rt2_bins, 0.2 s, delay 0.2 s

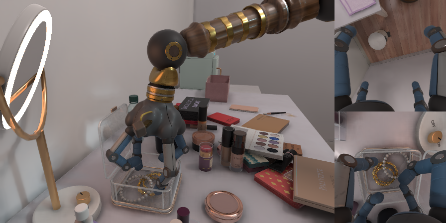R 829 -456 45, 18 10 -98, 47 -88 0, 82, tips 0 -52 179, 34 0 132, 0 50 179, -34 0 132. L 569 368 398, 4 -3 -100, -99 -13 -4, 195, tips 0 110 179, 110 0 179, 0 -110 179, -110 0 179. Camera 799 -27 355, -4 -94 -34, -100 5 -1

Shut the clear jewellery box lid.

0 130 127 148 130 117 112 148 128 128 128 128 128 128 128 128 128 128 128 128 128 128 128 128 128 128 0 128 128 128 128 128 128 128 128 128 128 128 128
